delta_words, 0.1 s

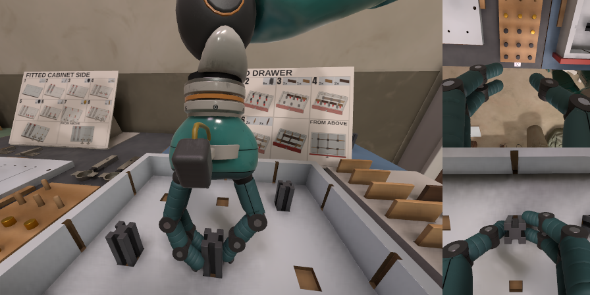R -10 173 110, -2 96 -27, -100 -1 6, 15, tips 0 -18 145, 12 15 147, -12 15 146. L -348 -34 87, 1 100 0, 99 -1 -12, 31, tips 0 25 146, 12 -24 147, -12 -23 147. Base. Head -15 23. Camera 200, 0 40 92, 100 0 0

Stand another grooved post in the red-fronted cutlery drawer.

R down 3 close 15t500522490i500481492m500485494 L right 0 close 1t500500500i500500500m500500500 B500500500
